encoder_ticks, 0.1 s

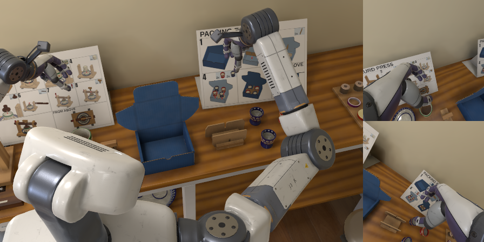R joints 73 46 -36 84 61 -91 13, 653 -336 351, 3 2 -100, 99 16 4, 50, tips 15 14 125, 24 79 126, 6 79 125, -10 41 66, -22 39 60. L joints 69 42 -46 96 60 -76 63, 658 169 313, 9 -49 -87, -98 -18 0, 50, tips 15 -14 125, 24 -79 126, 6 -79 125, -10 -40 66, -22 -40 60. Torso joints 681. Base. Camera -213 -158 1065, 67 -1 -74, -6 -100 -3
2882,2574,1637,3006,2740,1016,2192,50,15,14,125,24,79,126,6,79,125,-10,41,66,-22,39,60,2834,2522,1522,3139,2730,1179,2759,50,15,-14,125,24,-79,126,6,-79,125,-10,-40,66,-22,-40,60,681,0,0,2048

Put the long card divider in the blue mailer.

2899,2550,1626,2963,2722,1034,2167,50,15,14,124,24,78,125,6,79,125,-10,41,67,-21,39,60,2834,2521,1521,3142,2729,1178,2762,50,15,-14,124,24,-78,125,6,-79,125,-10,-40,67,-21,-39,60,681,0,0,2048
